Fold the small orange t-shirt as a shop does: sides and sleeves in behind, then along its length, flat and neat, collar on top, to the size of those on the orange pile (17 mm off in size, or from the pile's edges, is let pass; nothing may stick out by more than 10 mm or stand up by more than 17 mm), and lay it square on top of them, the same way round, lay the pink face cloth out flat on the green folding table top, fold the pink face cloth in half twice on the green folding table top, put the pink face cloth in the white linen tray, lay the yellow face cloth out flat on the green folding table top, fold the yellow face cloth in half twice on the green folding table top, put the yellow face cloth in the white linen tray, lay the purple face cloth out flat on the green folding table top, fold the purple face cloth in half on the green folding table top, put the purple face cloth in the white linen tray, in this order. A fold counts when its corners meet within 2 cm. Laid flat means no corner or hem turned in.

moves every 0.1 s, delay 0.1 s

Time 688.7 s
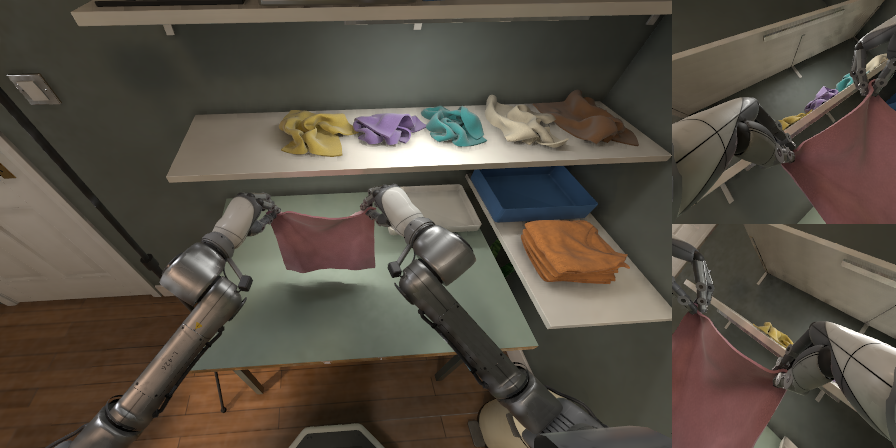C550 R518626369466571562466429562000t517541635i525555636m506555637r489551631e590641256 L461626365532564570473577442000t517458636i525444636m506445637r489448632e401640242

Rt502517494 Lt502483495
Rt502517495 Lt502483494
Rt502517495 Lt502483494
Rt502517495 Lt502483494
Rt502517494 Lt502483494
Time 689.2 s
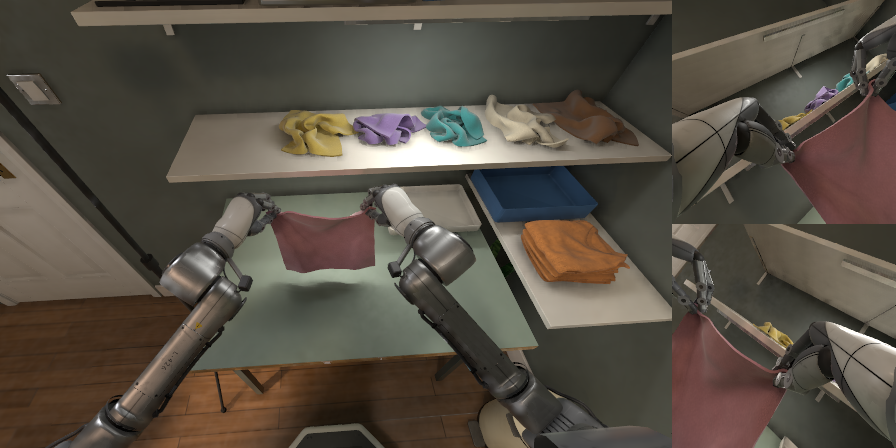C550 R518626369466571562466429562000t517541636i525556636m506556637r489551631e590641256 L461626365532564570473577442000t517458636i525443636m506445637r489448632e401640242

Rt502516494 Lt502483495
Rt502516494 Lt502483495
Rt502517494 Lt502483495
Rt502517495 Lt502483494
Rt502517495 Lt502483494
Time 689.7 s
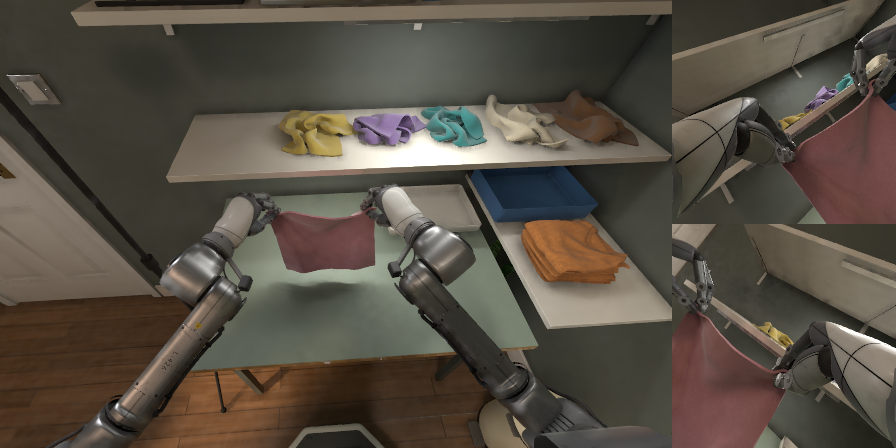C550 R518626369466571562466429562000t517541635i525555636m506555637r489551631e590641256 L461626365532564570473577442000t517458636i525443636m506445637r489448632e401640242

Rt502517495 Lt502483494
Rt502517494 Lt502483494
Rt502517494 Lt502483495
Rt502517494 Lt502483495
R500500501t502517494 L500500501t502483495
R500502509t502517494 L499502510499500500500t502483494
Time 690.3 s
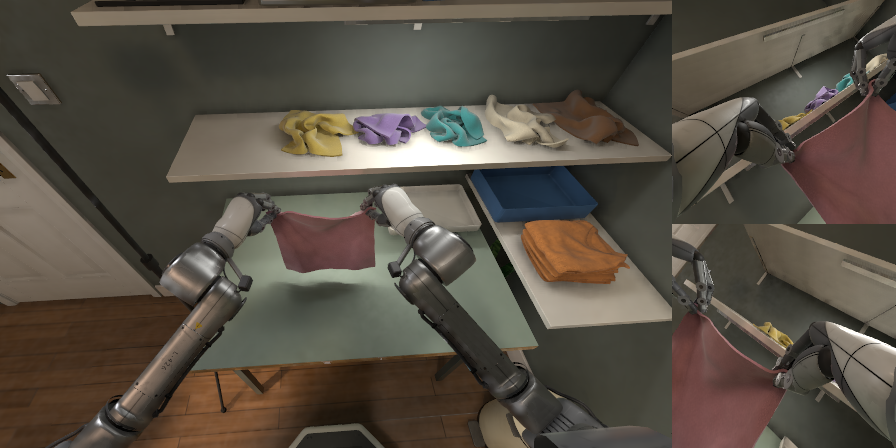C550 R518626369466571562466429562000t517541635i525555636m506555637r489551631e590641256 L461626365532564570473577442000t517458636i525443636m506445637r489448632e401640242

R499505519501500500500t502517495 L498505519497499501500t502483494
R499509525t502517495 L496509525496499502500t502483494
R499512525t502517495 L496512525496499502500t502483494
R500513519t502517494 L497514519496499501500t502483495
R500513511t502516494 L498514512497499501500t502483495
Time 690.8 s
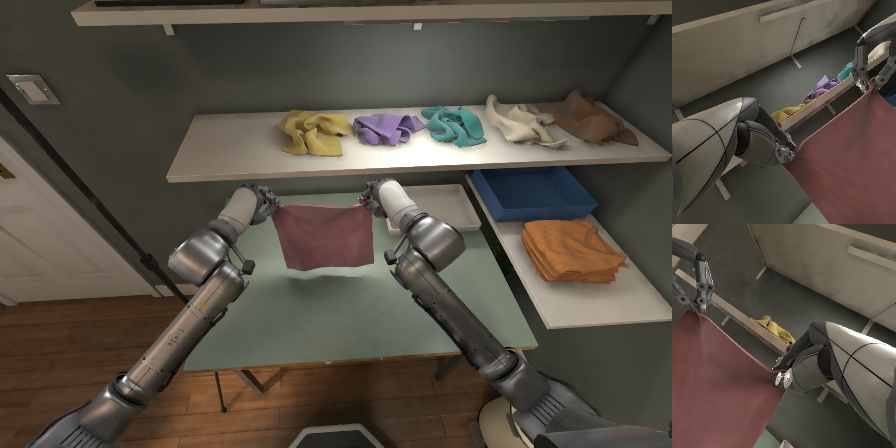C550 R518631379466571562466429562000t517541636i525556636m506556637r489551631e588641262 L460630376530568567472573438000t517458636i525444636m506445637r489448632e400638251

R500514503t502516494 L499514503t502483495
R501516496t502517494 L500516496t502483494
R502518488t502517495 L501518488t502483494
R501519482t502517495 L501519482t502483494
R501519480t502517495 L502519480t502483495
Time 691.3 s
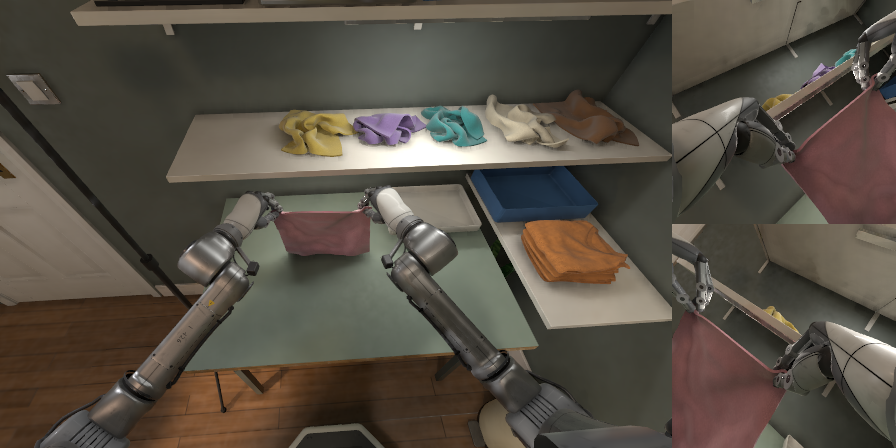C550 R518640381466570562466429562000t517541635i525555636m506555637r489551631e585642260 L459640377529570565472571435000t517458636i525444636m506445637r489448632e403640250

R501519481t502517494 L502519480t502483495
R501519482501500500500t502517494 L501519481500499500500t502483495
R502519482t502517494 L501519482t502483494
R502519481t502517494 L501518482501500500500t502483494
R501518481501500501500t502517494 L502518481t502483494
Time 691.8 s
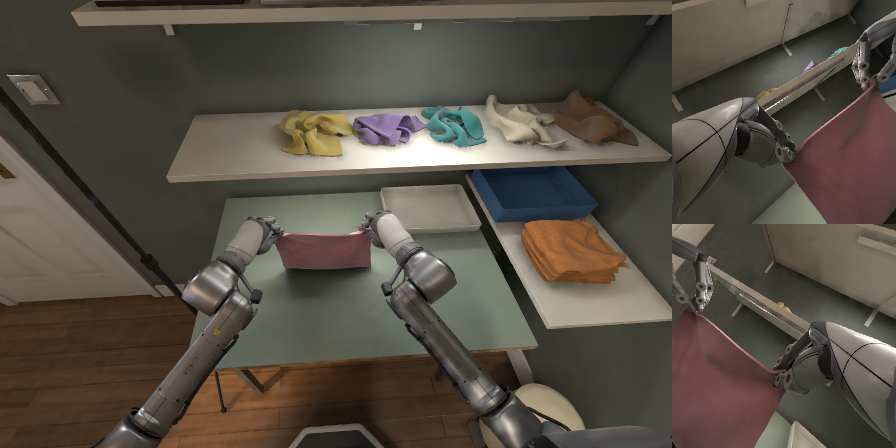C550 R519650372466570563466428561000t517541635i525555636m506555637r489551631e582645247 L460650368528570565473571435000t517458636i525443636m506445637r489448632e409643237

R501518481t502517495 L502518480501500499500t502483494
R501518480501500501500t502517495 L501518480501499499500t502483495
R502518480t502517495 L501518481501499499500t502483495
R502518481501500500500t502516494 L502518481502500499500t502483495
R501518481502500501500t502516494 L502518481t502483494
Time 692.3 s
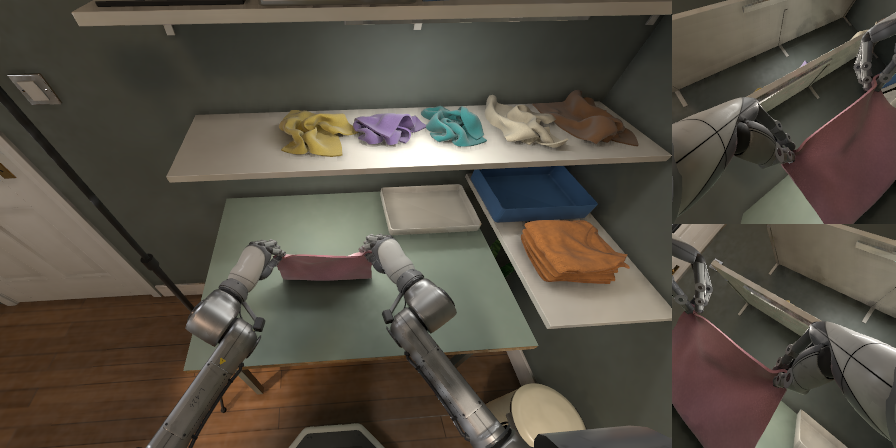C550 R519661361465568564467427560000t517541636i526556636m506556637r489551631e579646234 L461661357528569567474573436000t517458636i525443636m506445637r489448632e415645225

R501518481t502516494 L501518481501499500500t502483494
R501518481t502517495 L501517480t502483494
R501518481501500500500t502517495 L502517480501500499500t502483494
R501518481t502517495 L502518481t502483495
R501519481501500501500t502517494 L501519481501500500500t502483495
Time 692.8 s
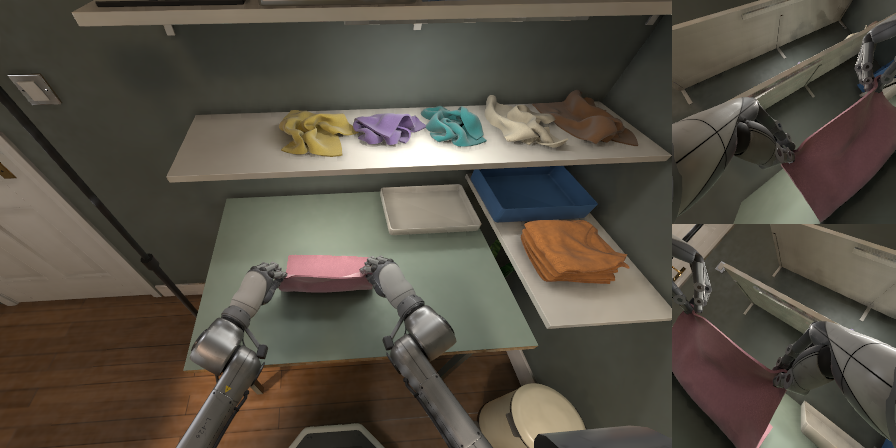C550 R520670352465567566468426559000t517541635i525555636m506555637r489551631e575646223 L461670348528567569475574438000t517458636i525444636m506445637r489448632e422645214

R501519481t502517494 L501519481501499500500t502483495
R502518481t502516494 L502518482t502483494
R502519481501500500500t502517494 L502519481t502483494
R501518481t502517495 L501518481501500499500t502483494
R501518481t502517495 L501518481t502483494
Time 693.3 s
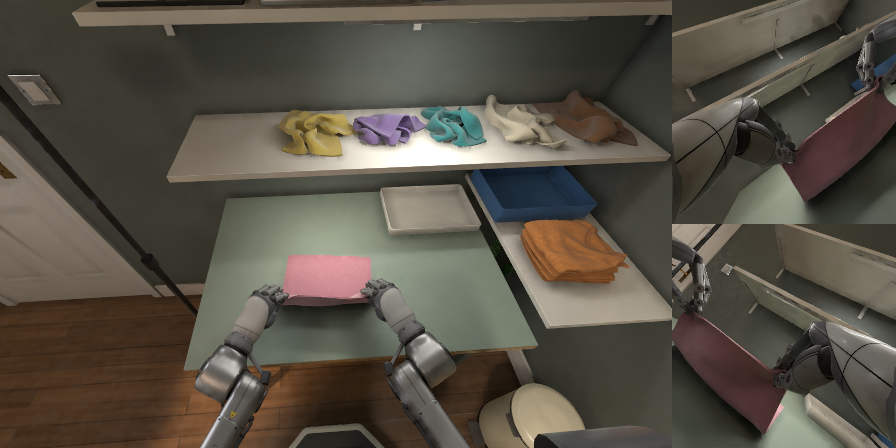C550 R521681342464565567469424557000t517541635i525555636m506555637r489551631e571645215 L462681338528565570476576439000t517458636i525443636m506445637r489448632e428645206

R501517481501499501500t502517495 L501517480t502483495
R502517480t502517494 L502516480501500500500t502483495
R502516479t502516494 L502516480t502483495
R501515479t502516494 L502515479t502483494
R501514479t502517494 L501514479t502483494
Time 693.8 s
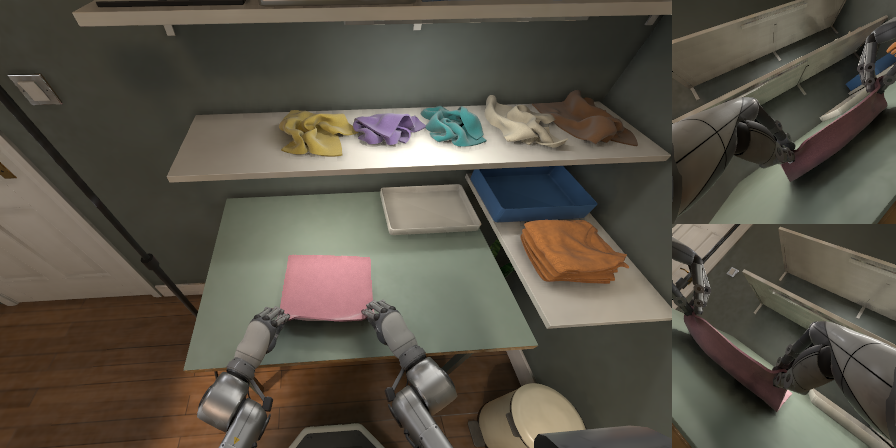C550 R521692331463564568469423556000t517541635i525556636m506556637r489551631e570643209 L463691326528564571477577440000t517458636i525443636m506445637r489448632e432643199

R501511481t502517495 L501512480t502483494
R501509482t502517495 L501509483t502483494
R501507486t502517495 L501506486t502483495
R501505490t502517494 L501504490t502483495
Rt502516494 L501502495t502483495
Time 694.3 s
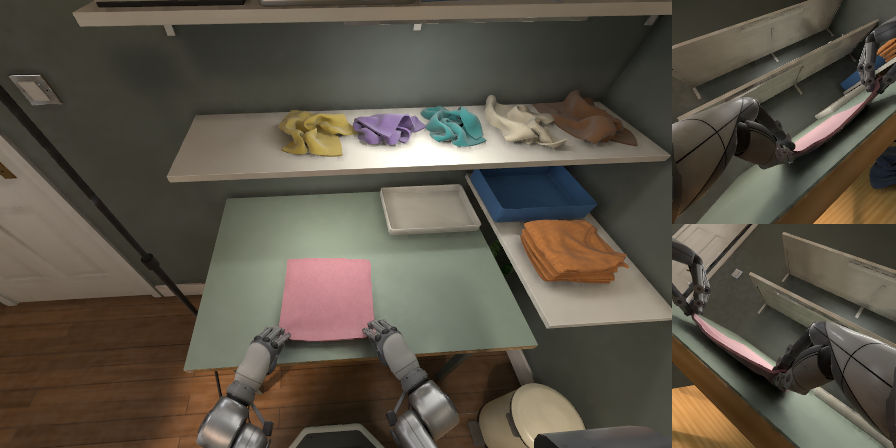C550 R522698321463564568469423556000t517541636i525556636m506556637r489551631e569642203 L463697317528564572477577440000t517458636i525444636m506445637r489448632e433641194

R500500498t502516494 L500501498t502483494
Rt502517495 Lt502483494
Rt502517495 Lt502483494
Rt502517495 L500499500t502483494
Rt502517494 Lt502483495
R500499501t502516494 Lt502483495
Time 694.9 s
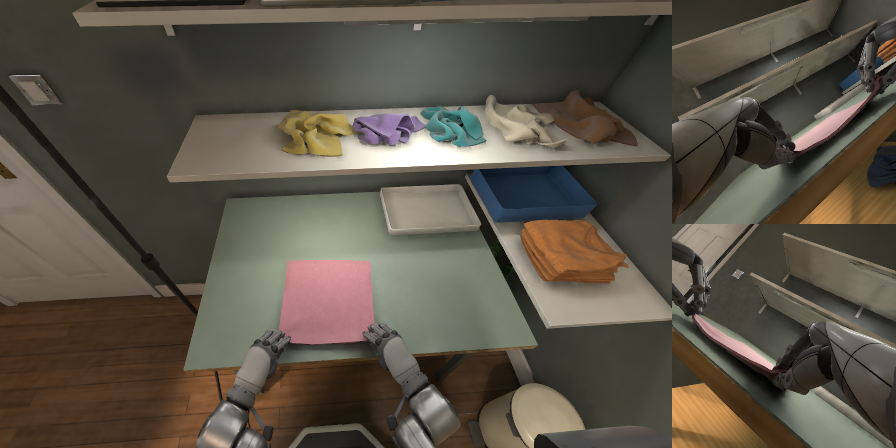C550 R522698319463564567469423556000t517541636i525556636m506556637r489551631e569641202 L464698315528564571477577440000t517458636i525444636m506445637r489448632e434641193

Rt502516494 L500500501t502483495
R499500500t502517495 Lt502483494
Rt502517495 Lt502483494
Rt502517495 Lt502483494
Rt502517494 Lt502483494
Rt501513495i498492497m500496497r500503500 Lt502486495i499507497m500505497r500498500
Rt500502498i500502500m500505498r500509500 Lt500498498i500497500m500495499r500491500
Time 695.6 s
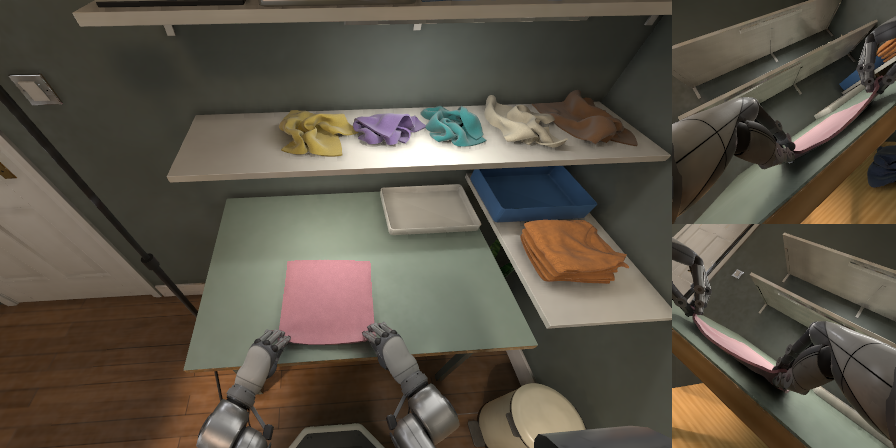C550 R522698320463564567469423556000t517541636i525556636m506556637r489551631e568641203 L464698316528564571477577440000t517458636i525444636m506445637r489448632e434641194

Rt499492499i500516501m500512498r500521502 Lt498509499i500485501m500484501r500479502
Rt498489499i500517500m500514499r500515500 Lt498513499i500484500m500483500r500485500
Rt498488500i499514499m500512500r500509499 Lt498513500i499488499m500488499r500491499
Rt499494500i499505499r500504499 Lt499506500i499496499r500496499
Ri500500499m500502500 Lm500499499
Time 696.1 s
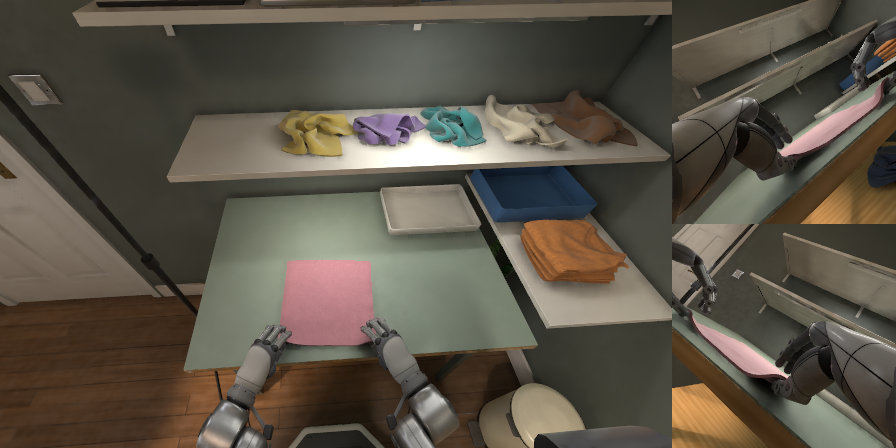C550 R522698320463564567469423556024t515531634i525572636m506570635r489570631e568641203 L464698316528564571477577440025t515469634i525428636m507428636r488430632e434641194

Ri500499500
Lm500501500
hold
R501499499 L500499499
R502499497 L499499497
R503500494 L498500493
R504500491 L496500490
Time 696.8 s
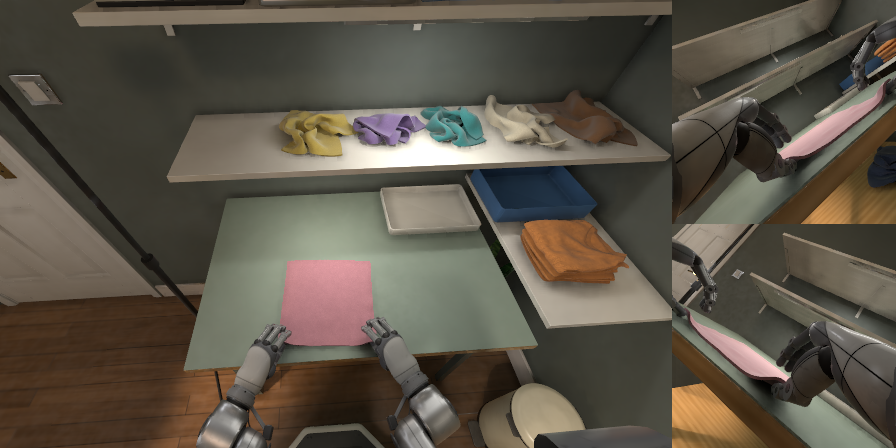C550 R522698319463564567469423556027t515529634i525572635m506572635r489572631e569641202 L463698315528564571477577440027t515471635i524428636m507428635r488428632e433641193

R506499489 L495499488
R507499487 L495499487
R507497487 L495497486
R507494488 L495494486
R506489489 L496489489
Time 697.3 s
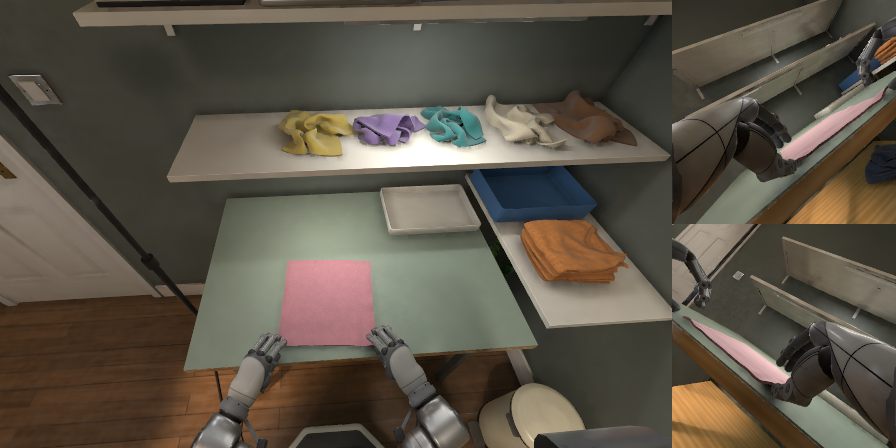C550 R525698314463564567469423556027t515529634i525572635m506572635r489572631e571639197 L461698310528564571477577440027t515471635i524428636m507428635r488428632e432638188

R504484492 L497484492
R502482494 L498482495
R501482497 L498483496
R501488498 L499487498
R501495500
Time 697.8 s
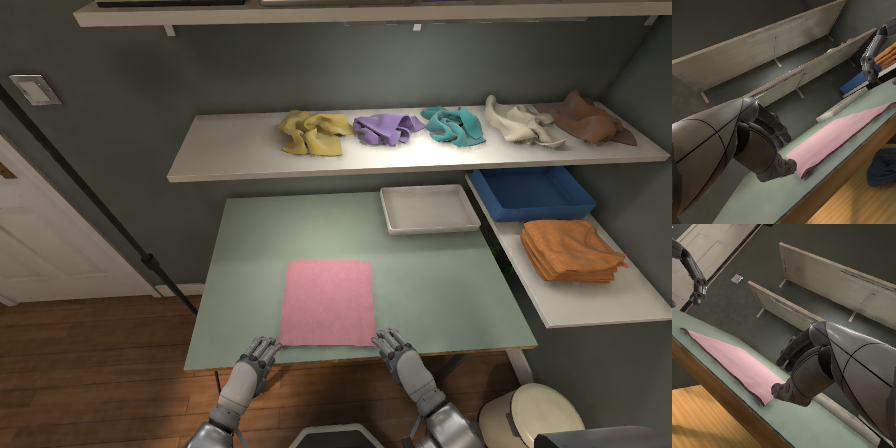C550 R527689309463564567469423556027t515529634i525572635m506572635r489572631e574635191 L459689305528564571476577440027t515471635i524428636m507428635r488428632e430635182

hold
hold
hold
hold
R499492507497502499500t500498500i500502500m500502500r500502500 L501493508497498501500t500501500i500499500m500498500r500498500
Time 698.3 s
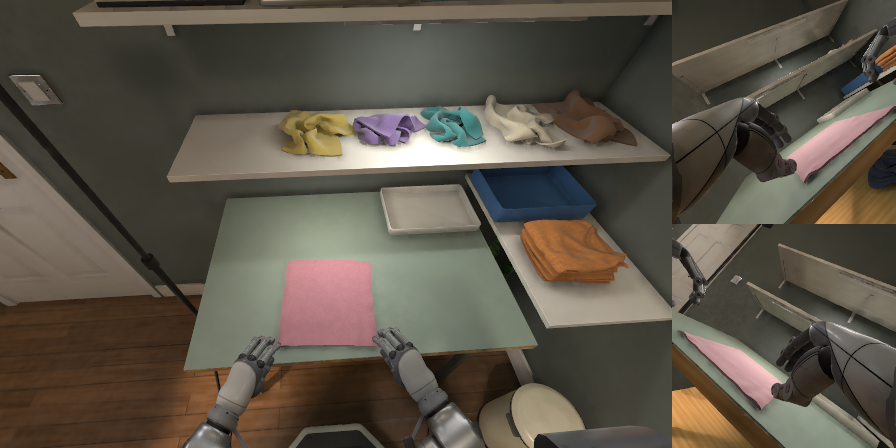C550 R528688309463564567469423556027t515529634i525572635m506572635r489572631e574635190 L459688305528564571477577440027t515471635i524428636m507428635r488428632e429634181

R498485515494504497500 L502485518494497502500t500502500i500498500
R497479522492506496500r500502500 L503479526492496503500m500498500r500498500
R496475526490507495500 L504475531490495504500
R496475529489508495500 L504476533489494504500
R497479529489508495500 L504479533488494503500
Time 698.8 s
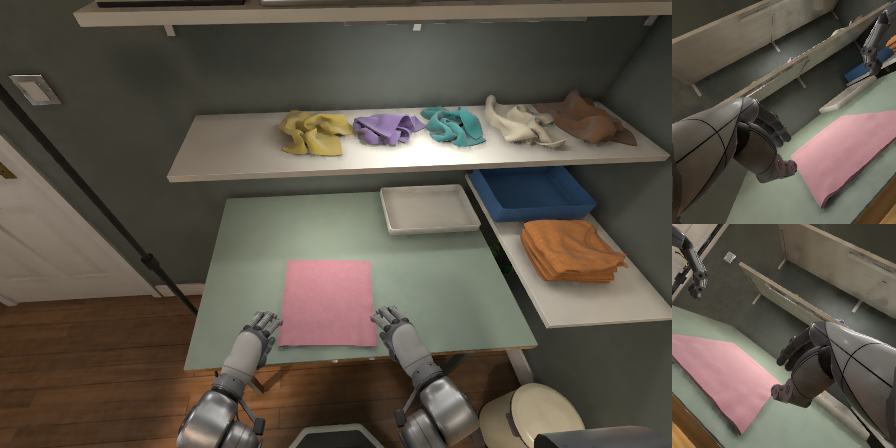C550 R527679320474575560470434569031t515527634i525574636m506574635r489575631e570636192 L460679317520575563478566428031t515473635i524426636m507426635r488425632e431637185

R497484529489508496500 L503484533488494503500
R497490529489507496500 L503490532489495504500e499515538
R496496529488507496500e490514536 L505495532488495503500e497514543
R496499529487508496500e496514543 L505499533486494502500e492513550
R497501530486509497500e502513549 L504501533485493502500e486511556
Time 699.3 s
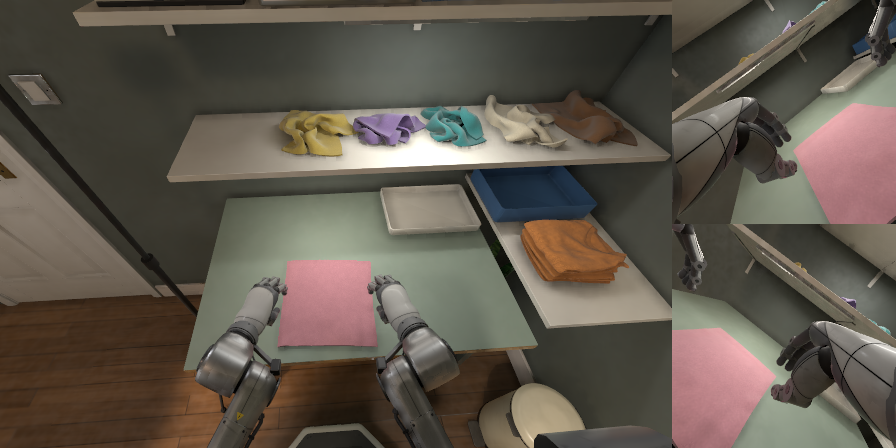C550 R525674335487589544477454586031t515527634i525574636m506574635r489575631e563643206 L462674334510589545483546413031t515473635i524426636m507426635r488425632e431644203

R497503531485509498500e506511555 L504503532485493503500e482507561
R497503531484509497500e507508560 L505504532484493502500e483503565
R497504530484509497500e507504563 L504504533484493502500e485498567
R497506530485509498500e507500563 L504505532485493501500e487494565
R497507530486509499500e508496562 L503507531486494501500e495492559
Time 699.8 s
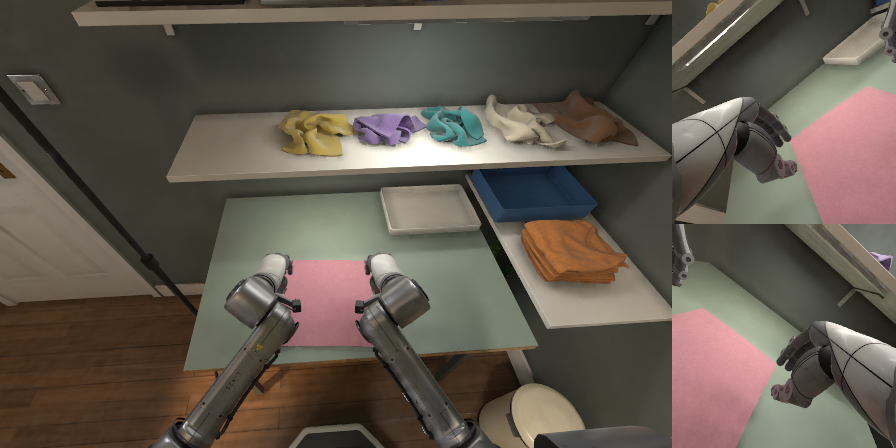C550 R524677349496598521490479597031t515527634i525574636m506574635r489575631e565648236 L464677349503598521493521402031t515473635i524426636m507426635r488425632e423647236

R497507529487508499500e509492559 L503508530487494501500e503490553
R498508528489507499500e509488556 L503508529489495501500e501487550
R498510527492505499500e511486550 L501509528492496501500e501487543
R499512526494504500500e505487541 L500511527495497500500e505489535
R499515525497502500500e497490530 L500515526497499500500e500487531
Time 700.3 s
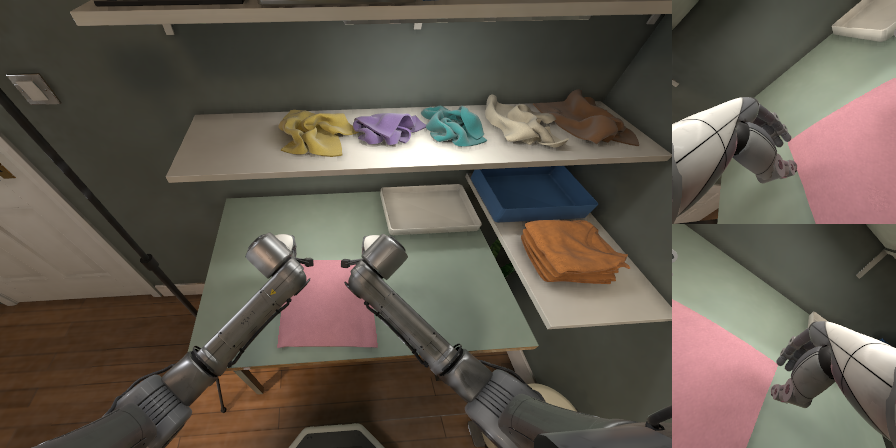C550 R522682364500600499504501600031t515527634i525574636m506574635r489575631e570643266 L465683365500600498504498400031t515473635i524426636m507426635r488425632e422641264

R498519524e498490526 L498519524499500500500e497488527
R498523520e502490524 L497523520e503491520
R499524517e498492518 L498525517e507494515
R500521513e493495512 L500522512e504493514
R499517509 L500517508e499493513
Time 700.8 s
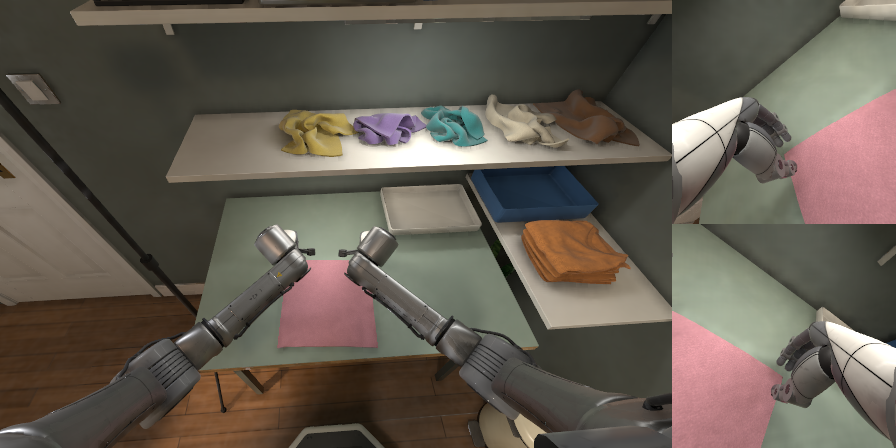C550 R522694377500600495506505600031t515527634i525574636m506574635r489575631e570638280 L465694378500600494505494400031t515473635i524426636m507426635r488425632e424636277

R499512503 L499512504e499495508
R499509499 L500508500
R499506498 L500506498
R500505498e503497506 L500506498
R501503499e506495508 L501503499
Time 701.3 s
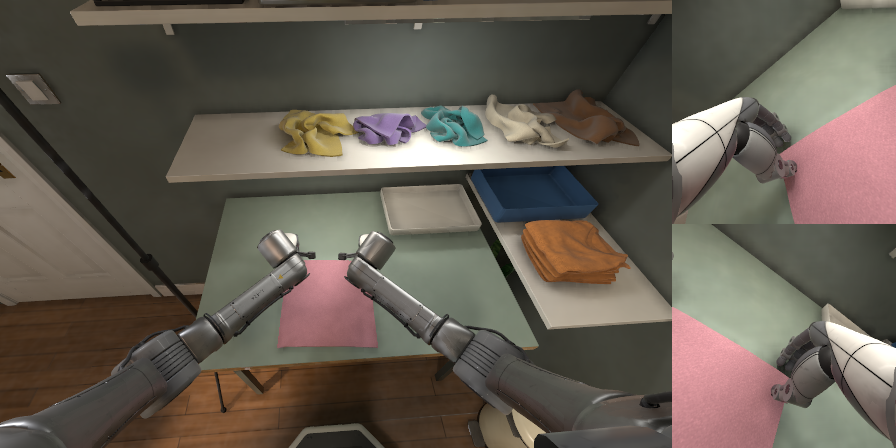C550 R521701380500600496506504600031t515527634i525574636m506574635r489575631e567638282 L464702380500600495505495400031t515473635i524426636m507426635r488425632e424634280

R501502500e504496507 L501502499
Re501498505 L500501499
hold
Rt500501500
Rt500501500 Lt500499499i501500500
Rt500503500i500498500m500499500r500498500 Lt501496500i501502500m500502500r500502500
R500501498t501506500i500495500m500496500r500495500 L500501497t501494500i500506500m500505500r500506500
R500502496i500495500m500496500r500495500 L500502496t501495500m500505500
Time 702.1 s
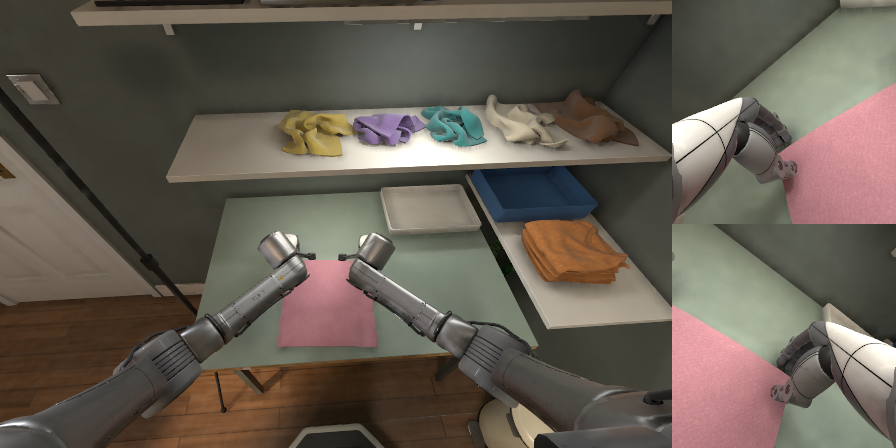C550 R522702380500600496506504600032t515526634i525574635m506574635r489574631e570636284 L464702381500600496505496400031t515473634i525426636m507426635r488425632e425634281

R500502495t501506500i500494500m500496500r500495500 L500502495t501494500i500507500m500505500r500506500
R500502495t501506500i500495500m500496500r500495500 L500502495t501494500i500508499m500505500r500506500
R500502496t501505500i500494500m500496500r500495500 L500502495t501494500i500508499m500505500r500506500
R500502496t501505500i500494500m500496500r500495500 L501502495t501493500i499509499m500505500r500506500
R499502495t501506500i500494500m500495500r500495500 L501502495t501494500m500506500r500506500
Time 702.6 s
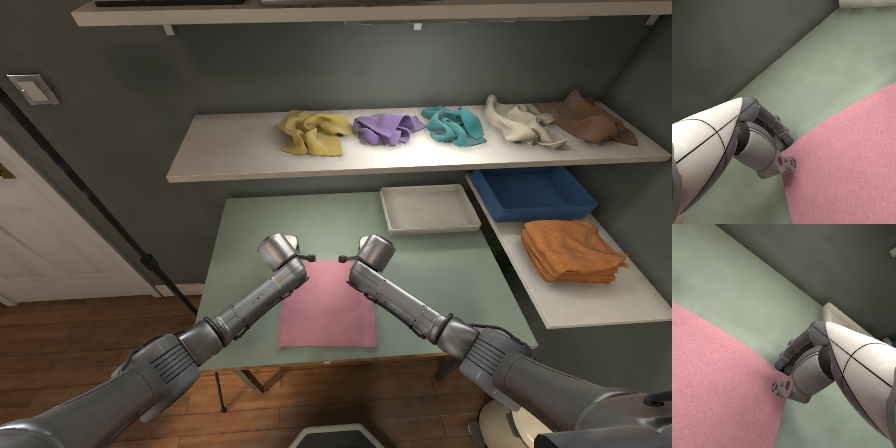C550 R522702379500600496506504600019t516532635i525566636m506568635r489567631e570637283 L464702380500600496505496400018t516467635i525432636m507434636r488434632e424635279

R499502495t501506500i500494500m500495500r500495500 L501502495t501493499i499508499m500506499r500506500
Rt501506500i500493500m500495500r500495500 Lt501492499i500505499m500507499r500506500
Rt501506500i500493499m500495500r500495500 Lt501496499i500503499m500507499r500506499
Rt501507499i499492498m500495500r500495500 Lm500508499r500506499
Rt501503499m500495500r500494500 Lt501492498i499508498m499504498r500501500
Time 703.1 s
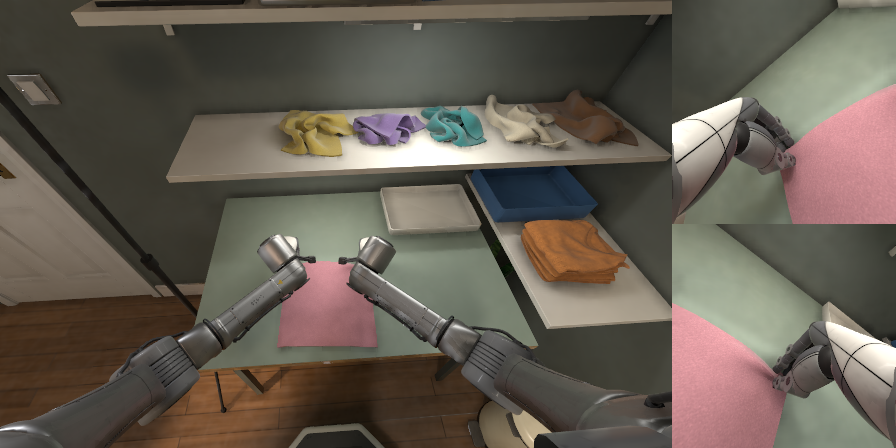C550 R522702377500600496506504600004t516538635i526557636m506560636r489558632e571637282 L464702378500600496505496400010t516463636i526435637m507438637r488445632e424635279

Rm500494500r500495500 Lt502487497i498510498m499504497
Rm500493499 Lt502483495i498511496m499505496r500499500
Rt501505499i499498499m500498499 Lt502483495i498511496
Rt501510498i499496499m500497498 Lt502485495
Rt502514496i498493497m500496497 Lt501488496m500505498
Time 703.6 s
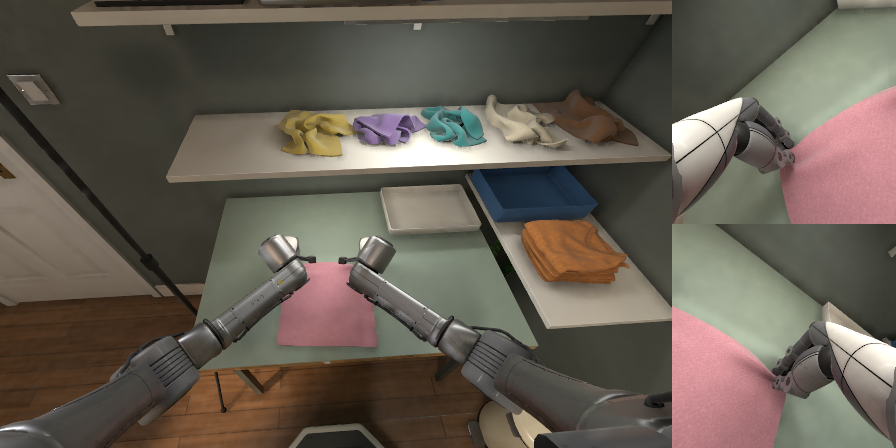C550 R522702378500600496506504600002t516537635i525554636m507556637r489552632e570637282 L465702378500600496505496400003t517459634i525439636m506440635r488447631e424635279

Rt502516495i498492497 Lt501488496
R499502498t502516495m499495497 L499501498t501489496
R499498498t502515495 L499498498t501489496
R499494498t502515495 L499494497t501489496
R499490498t502515495 L499490497t501489497
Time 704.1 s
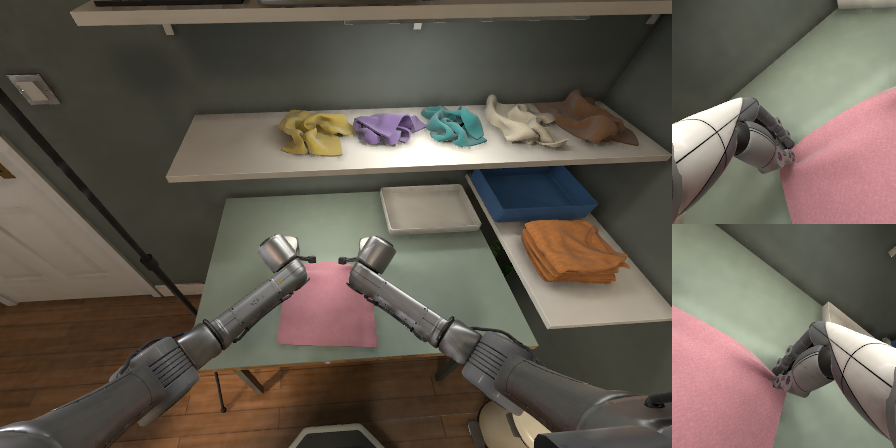C550 R522702377500600496506504600000t517540635i525554636m506557636r489552632e571638282 L465702378500600496505496400001t517458634i525439636m506442635r488447631e424635278

R500488497t502514496 L499489497t501489497
R500488497t502514496 L500488497t501489497
R500490498t502514496 L500490498t501489497
R500494499t502514495i498491497 L500493499t501489496
Rt502514495 Lt501489496r500501500
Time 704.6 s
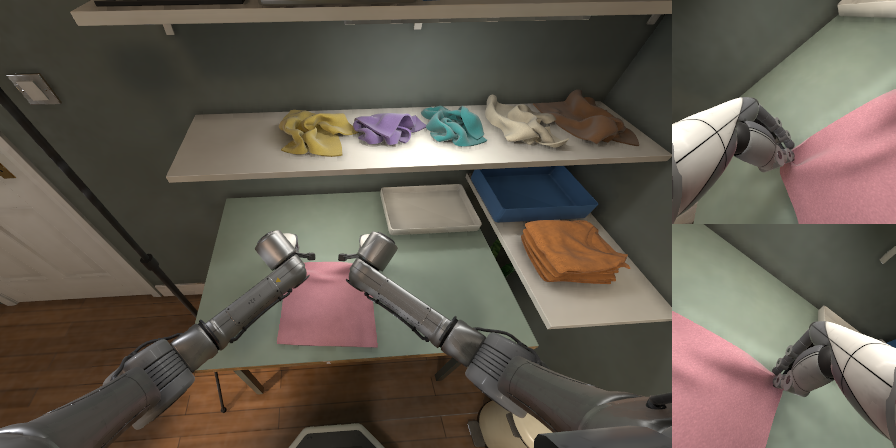C550 R521696376500600496506504600000t517540635i525555636m506557636r489552632e572638281 L465696377500600496505496400000t517457634i525441635m506441635r488447631e422636277

R500499499t502514495 Lt501489496
Rt502514496 Lt501489496
Rt502514496 Lt501489496
Rt502514496 Lt501489496
Rt502515495 Lt501489496
Rt502515495 Lt501489496
R500497497t502515495 L500497497501500500500t501489496
R500492494501500500500t502514495 L500493494t501489496
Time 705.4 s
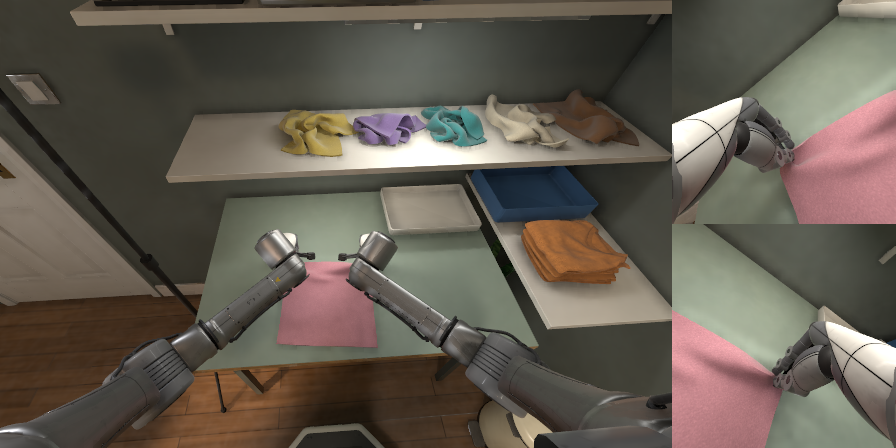C550 R522696376500600496506504600000t517540635i526554636m506557636r489552632e572638281 L465696377500600496505496400000t517457634i525441635m506441635r488448631e422635277

R500488490503500500500t502514495m500494498 L500488490502500500500t501489496
R500484486504500500500t502514496 L500484486504500500500t501489496
R500484483504500500500t502514496 L500483483505501500500t501489496
R500484483505500500500t502515495e510503488 L500484483505501500500t501489497e489504485
R499486482506500499500t502515495 L500486483506500500500t501489497e489504484
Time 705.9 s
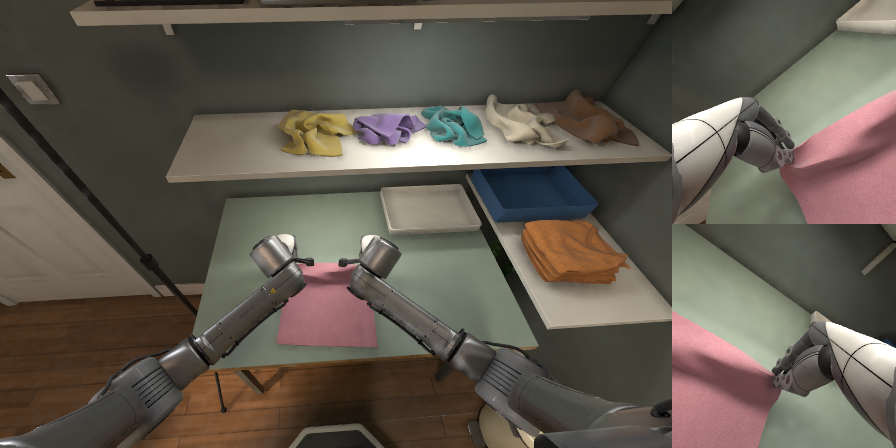C550 R522689370499600502506498600000t517540635i526554636m506557637r489552632e575640275 L465689371500600502504502400000t517457634i525441635m506441635r488448631e418638270

R499488482506499499500t502515495 L500488482506500500500t501489496
R500489480506499500500t502515495 L500489480506501500500t501489496
R500490479507500500500t502515495 L500490479507501500500t501489496m500505498
R499491478509500500500t502515495 L500491478509501500500t501489496
R499491477510499500500t502515495 L500492478510501500500t501489496
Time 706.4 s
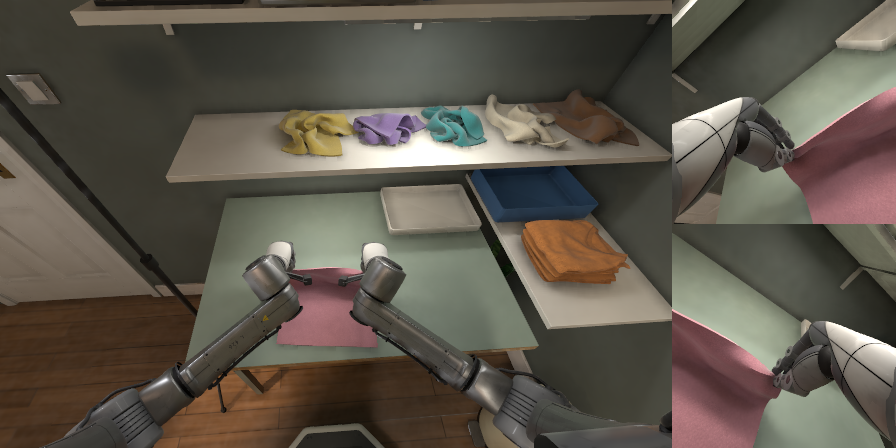C550 R521682360500599515505485599000t517541635i526554636m506557637r489552632e580642264 L465682361500599515503515401000t517457634i525441635m506441636r488448631e413641259

R500492477510499499500t502515495 L500493477510501500500t501489496
R500494477510499499500t502515496 L500494477510501500500t501490496
R500497476511500500500t502515496e508502473 L500496477511501500500t501490496e496503469
R500499476511500500500t502515495 L501499477511501500500t501490496e497502468
R499501477511499500500t502515495i497490497m500493497 L501502477511501500500t501489497i499507498e500502466
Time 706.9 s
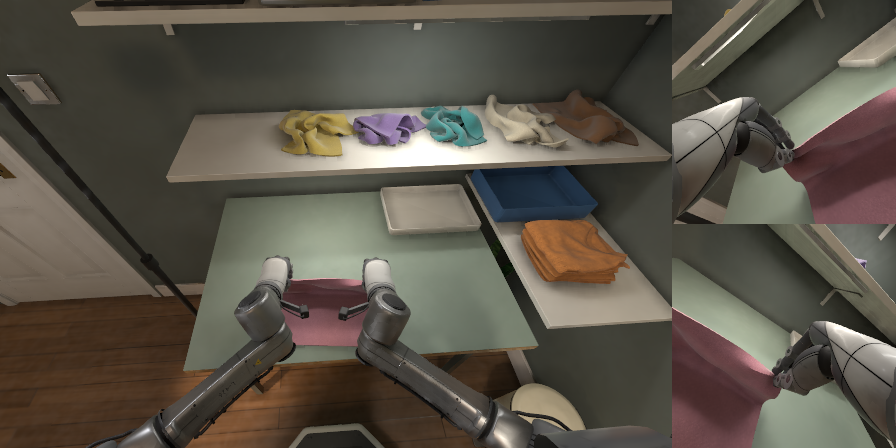C550 R521679350501595532504468594000t517541635i526554636m506557637r489552632e584644249 L464679351501595532502532405000t517457634i525441635m507441636r488448631e410644242

R500504477511499500500t502515495 L500504477511501500500t501489497e502502465
R500507476511499500500t502515495 L500506477512501500500t501489496e504501464
R500508476511499499500t502515495 L500508476512501500500t501489496e505500465
R500510476511499499500t502515495 L500510476511501500500t501489496i498507497
R500511477511499500500t502515495 L500511478511501500500t501489497
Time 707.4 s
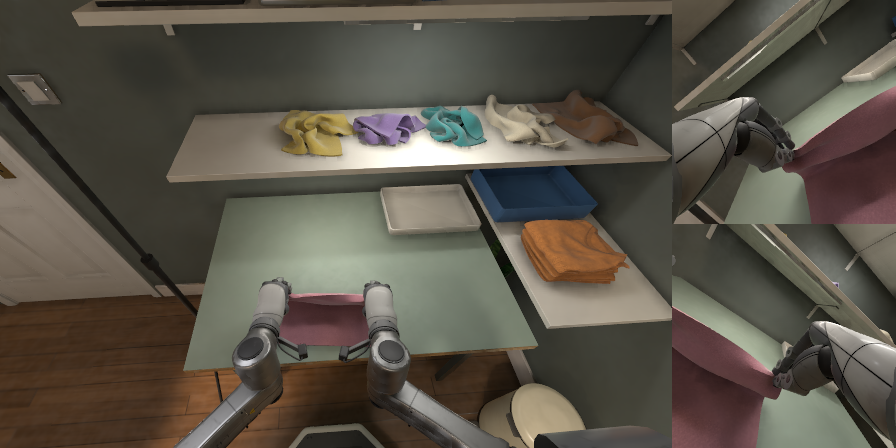C550 R521681337501585553502447585000t517541635i525553635m507557637r489552632e587644235 L464681339501585553500553415000t517456634i525442636m507441636r488448631e411644223

R499511479510499500500t502515495 L500512479510502500500t501489497
R499511480509499500500t502516495 L500513479509502500500t501489497
R500512480508499500500t502516495 L500513481508501500500t501489496
R500513480508499500500t502516495 L500514482508501499500t501490496i499506498r500501500
R500514482507500500500t502516495 L500514482507501499500t501490496
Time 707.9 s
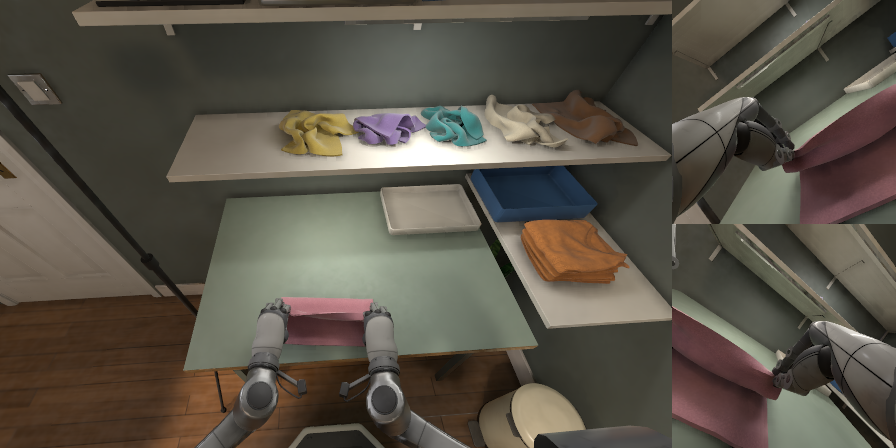C550 R521686328501575566501434575000t517541635i525553635m507557637r489552632e590643228 L465686329501575566499566425000t518456634i524444635m507441636r488448631e409642214

R500515483506500500500t502516495 L500515482507501500500t501490496
R500514484506499500500t502516495 L500515484506501500500t501490497
R500514486505499500500t502516495 L500514487504501500500t501491497
R500512489503500500500t502516495 L500512489503501500500t501490497
R500509492502500500500t502516495 L501510491503500500500t501490497
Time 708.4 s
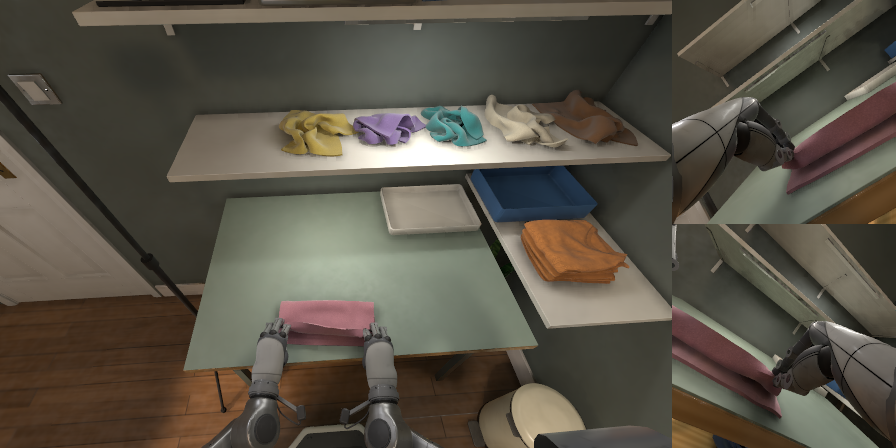C550 R521694318500566575500425566000t517541635i525553635m507557637r489552632e590643228 L465694321503566575498575434000t518455634i524446634m507440636r488449631e404641216

R500506494t502516495 L500506495t501490497
Rt502516495 Lt501490496
Rt502516495 L500500499t501490496m500507497
Rt502516495 Lt501490496
Rt502516495 Lt501490496
Rt502516495 Lt501490496
R501498499t502516495 L500498499t501490496
R500494500501500500500t502516495m499492496 L500494501t501490497
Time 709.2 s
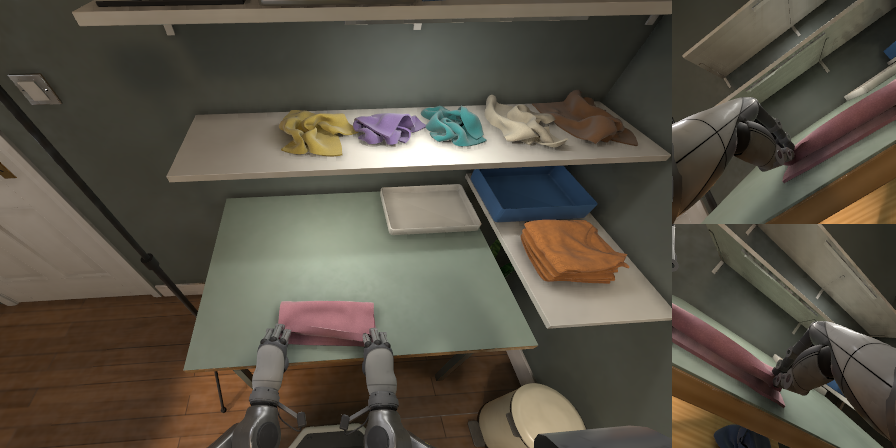C550 R521697317500565576500424565000t517541635i525553635m507557637r489552632e589643228 L465697319503564577498577436000t518455634i524445634m507441636r488449631e404641217

R500490502t502516495 L500489503t501490497
R500486505t502516495 L500486506t501490497
R500485507t502516495 L500485509t501490496
R499487509t502516495 L499488511t501490497
R499491512t502516495 L499491513t501490497
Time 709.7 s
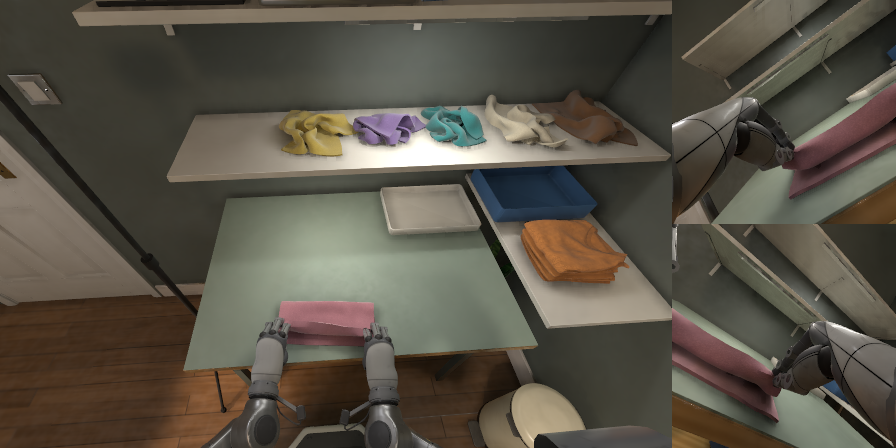C550 R521691319500565576500424565000t517541635i525553635m506557637r489552632e591642228 L465691322503564577498577436000t518455634i524446634m507441636r488449631e403641217

R500494514t502516495 L500495516t501490497
R501497514t502516495 L501497516t501490496
R501502508t502516495 L501501509t501490496i499504499
R500506501t502516495 L501506501t501490496
R500512494t502516495 L500512494t501490496
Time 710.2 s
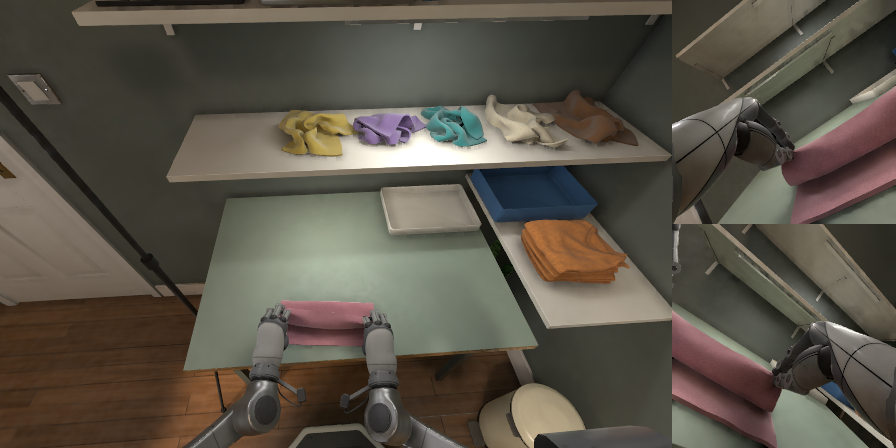C550 R521689325500564576500424564000t517541635i525553635m506557637r489552632e590643231 L464689329503564577498577436000t518455634i524445634m507440636r488449631e404641221

R501516491t502516495 L500516491t501490496
R501515490t502516495 L501515491t501490496
R501511492t502516495 L501511492t501490496
R501506495t502516495 L500506494t501489496
Rt502516495 Lt501489496
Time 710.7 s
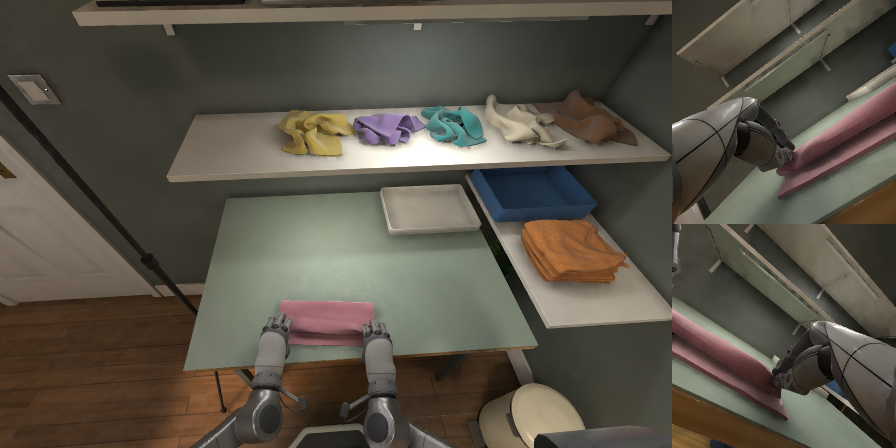C550 R521696322500564577501423564000t517541635i525553635m506557637r489552632e589643231 L465697326503564577498577436000t518455634i524445635m507441636r488449631e405642222

Rt502516495 Lt501490497
Rt502516495 Lt501490496
Rt502516495 Lt501490496
Rt502516495 Lt501490496
Rt502516495 Lt501490497
Rt502516495 Lt501489497
Rt502516495 Lt501489497
Rt502516495 Lt501490496
Rt502516495 Lt501490496
Rt502516495 Lt501490496
R500497501t502516495 L500497500t501490496
R500492503499500500500t502516495 L500492502499501500500t501490496
